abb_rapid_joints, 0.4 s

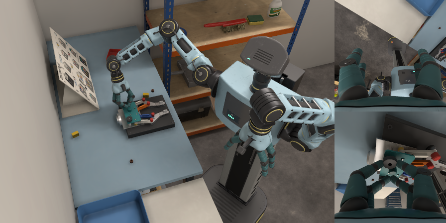R joints 44 115 -73 93 -46 71 -20, 280 -545 98, 10 40 -91, -97 23 0, 22, tips 19 -20 130, 19 19 130, -19 6 127, -19 -6 127. L joints 162 15 -136 59 -26 115 -60, 412 167 532, 0 0 -100, 0 -100 0, 112, tips 19 66 131, 19 -66 131, -19 -66 131, -19 66 131. Torso joints 714. Base. Camera 996 350 1375, -49 -43 -76, -67 74 2
T_ROB_R: MoveAbsJ [43.7,114.9,-72.7,92.6,-46.0,70.7,-20.0], vmax, fine, tool0;
T_ROB_R: g_MoveTo 22.2;
T_ROB_R: Set_thumb [18.7,-19.6,130.3];
T_ROB_R: Set_index [18.6,18.9,130.2];
T_ROB_R: Set_middle [-18.6,6.0,126.5];
T_ROB_R: Set_ring [-18.6,-5.7,126.6];
T_ROB_L: MoveAbsJ [161.7,15.2,-135.5,59.3,-25.9,115.1,-60.2], vmax, fine, tool0;
T_ROB_L: g_MoveTo 111.7;
T_ROB_L: Set_thumb [18.6,66.1,131.0];
T_ROB_L: Set_index [18.6,-66.1,131.0];
T_ROB_L: Set_middle [-18.6,-66.1,131.0];
T_ROB_L: Set_ring [-18.6,66.1,131.0];
Set_torso [713.8];
Set_base [0.0,0.0,0.0];

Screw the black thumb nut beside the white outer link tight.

T_ROB_R: MoveAbsJ [38.5,128.7,-77.4,109.7,-39.0,38.7,24.5], vmax, fine, tool0;
T_ROB_R: g_MoveTo 21.3;
T_ROB_R: Set_thumb [18.6,-20.7,130.3];
T_ROB_R: Set_index [18.6,20.0,130.2];
T_ROB_R: Set_middle [-18.6,7.2,126.7];
T_ROB_R: Set_ring [-18.6,-6.9,126.8];
T_ROB_L: MoveAbsJ [161.5,14.9,-135.5,58.7,-25.9,115.4,-60.3], vmax, fine, tool0;
Set_torso [712.6];
